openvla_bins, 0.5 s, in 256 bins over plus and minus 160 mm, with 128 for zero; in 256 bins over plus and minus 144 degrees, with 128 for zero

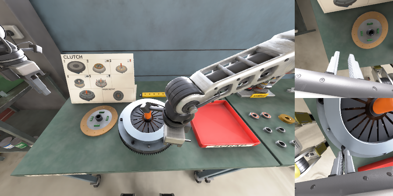R 73 142 353, 0 71 71, 14 -70 70, 5. L -419 -29 394, 0 71 70, 94 24 -25, 24. Base. Head 0 45. Camera 489, 0 -71 -71

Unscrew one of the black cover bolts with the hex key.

127 125 125 128 130 130 1 128 128 128 128 128 128 55 128 128 128 128 128
